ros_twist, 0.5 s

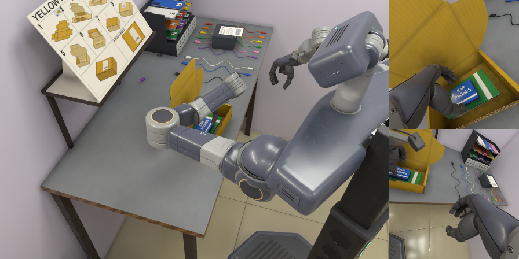R 378 -248 171, -8 12 -99, 100 1 -8, 30, tips 15 24 124, 24 70 125, 6 70 125, -10 40 66, -21 39 60. L 501 27 76, 0 0 -100, -91 -41 0, 60, tips 15 -7 124, 24 -83 126, 7 -81 126, -10 -43 56, -22 -42 50. Base. Camera -202 651 1005, 53 -44 -73, -65 -76 -2

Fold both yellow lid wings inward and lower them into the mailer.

right_twist: {linear: {x: 0.063, y: 0.039, z: 0.045}, angular: {x: 0.19, y: -0.08, z: -0.01}}
right_gripper: {position: 0.030}
right_thumb: {thumb_x: 0.000, thumb_y: 0.000, thumb_z: 0.000}
right_index: {index_x: 0.000, index_y: 0.000, index_z: 0.000}
right_middle: {middle_x: 0.000, middle_y: 0.000, middle_z: 0.000}
right_ring: {ring_x: 0.000, ring_y: 0.000, ring_z: 0.000}
right_little: {little_x: 0.000, little_y: 0.000, little_z: 0.000}
left_twist: {linear: {x: -0.070, y: 0.101, z: 0.134}, angular: {x: -0.18, y: -0.03, z: -0.36}}
left_gripper: {position: 0.067}
left_thumb: {thumb_x: 0.000, thumb_y: -0.002, thumb_z: 0.000}
left_index: {index_x: 0.000, index_y: -0.004, index_z: 0.000}
left_middle: {middle_x: 0.000, middle_y: -0.005, middle_z: 0.000}
left_ring: {ring_x: 0.000, ring_y: 0.003, ring_z: 0.012}
left_little: {little_x: -0.001, little_y: 0.003, little_z: 0.010}
cmd_vel: {linear: {x: 0.000, y: 0.000}, angular: {z: 0.000}}
